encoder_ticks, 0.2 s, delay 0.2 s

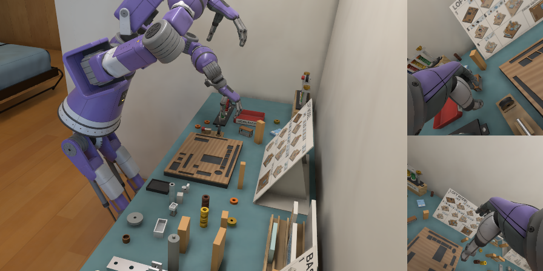R joints 140 20 -61 95 79 -115 69, 463 -25 1304, 0 0 -100, 100 0 0, 96, tips 15 -12 123, 21 106 124, 4 106 125, -13 107 122. L joints 92 75 -85 128 40 -60 66, 455 260 899, 0 0 -100, -100 0 0, 36, tips 15 -21 124, 24 -72 126, 7 -72 125, -10 -40 66. Torso joints 433. Base. Camera 692 -1174 1552, -21 86 -47, 96 27 6
3639,2278,1358,3131,2948,736,2837,96,15,-12,123,21,106,124,4,106,125,-13,107,122,3093,2906,1079,3507,2503,1362,2800,36,15,-21,124,24,-72,126,7,-72,125,-10,-40,66,433,0,0,2048

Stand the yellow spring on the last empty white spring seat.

3639,2278,1358,3130,2948,737,2837,96,15,-12,123,21,106,124,4,106,125,-13,107,122,3093,2906,1079,3506,2503,1362,2800,36,15,-22,124,24,-72,126,7,-72,125,-10,-40,65,433,-8,-51,2050
